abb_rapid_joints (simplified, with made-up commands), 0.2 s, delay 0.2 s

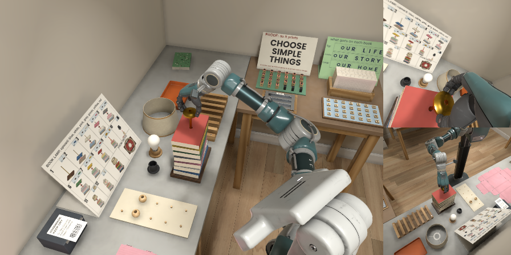R joints 56 72 -31 82 71 -77 6, 569 -494 311, -1 0 -100, 100 -9 -1, 48, tips 14 15 124, 24 78 125, 7 79 125, -10 42 56, -22 41 51. Torso joints 715. Base. Camera 103 239 1054, 38 -61 -69, -85 -52 -1
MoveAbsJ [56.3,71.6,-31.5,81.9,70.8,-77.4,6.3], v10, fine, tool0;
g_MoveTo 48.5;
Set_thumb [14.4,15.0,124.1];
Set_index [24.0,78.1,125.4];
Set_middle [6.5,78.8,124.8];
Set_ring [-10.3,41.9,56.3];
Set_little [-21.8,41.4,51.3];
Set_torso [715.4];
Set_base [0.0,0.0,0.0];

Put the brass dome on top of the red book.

MoveAbsJ [55.5,72.0,-31.4,82.3,71.0,-76.7,6.6], v20, fine, tool0;
g_MoveTo 33.5;
Set_thumb [15.5,23.9,123.1];
Set_index [23.5,73.2,124.4];
Set_middle [6.5,75.8,124.3];
Set_ring [-10.5,42.1,56.1];
Set_little [-21.1,40.5,52.1];
Set_base [0.0,-0.1,0.0];
